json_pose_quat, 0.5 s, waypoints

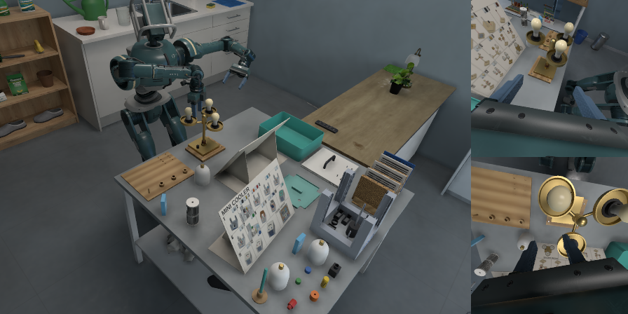R 472 -84 300, 2 1 -100, -35 94 0, 51. L 394 263 309, 14 -81 -57, -99 -17 0, 99. Base. Camera 1527 -1063 1193, -48 61 -63, 74 67 8
{"right": {"position": [0.472, -0.084, 0.300], "rotation": [0.013, -0.178, 0.984, 0.003], "gripper": 0.051}, "left": {"position": [0.394, 0.263, 0.309], "rotation": [0.300, 0.678, -0.570, 0.353], "gripper": 0.099}, "base": [0.000, 0.000, 0.000]}

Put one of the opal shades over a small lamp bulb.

{"right": {"position": [0.562, -0.124, 0.260], "rotation": [0.064, -0.177, 0.982, 0.012]}, "left": {"position": [0.394, 0.262, 0.309]}}
